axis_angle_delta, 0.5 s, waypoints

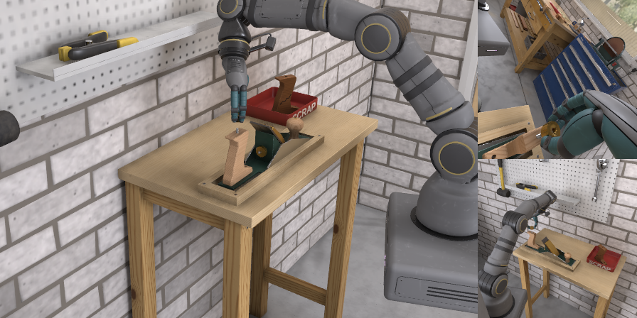R 501 -35 168, 0 1 -100, -19 98 1, 18, tips 13 24 104, 20 54 105, 5 55 105. Base. Camera 247 1173 669, 18 -88 -44, -98 -22 3

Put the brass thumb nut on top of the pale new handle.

position: 0.0 0.0 -1.3; rotation: -0.13 -0.95 -0.28 0.1; gripper: 0.3; thumb: 0.1 1.1 -0.3; index: -0.1 -0.6 -0.2; middle: 0.0 -0.5 -0.2
